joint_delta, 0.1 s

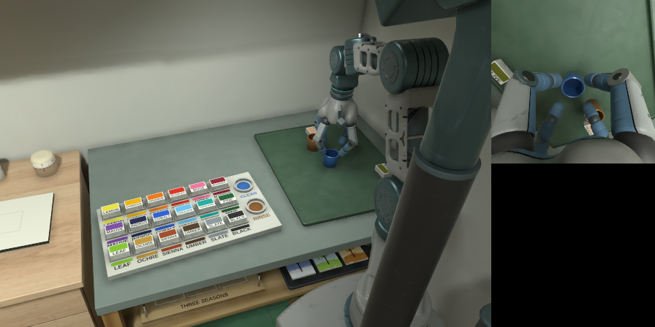R joints 44 -32 17 102 -1 61 -25, 553 -190 76, 1 1 -100, 97 23 1, 55, tips 0 -37 157, 38 0 158, 0 37 157, -38 0 158. Torso joints 530. Base. Camera -250 427 774, 72 -31 -62, -39 -92 0

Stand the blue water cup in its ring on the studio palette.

R499498503503505495498499t500501500i500500500m500500500r500500500 B500500500
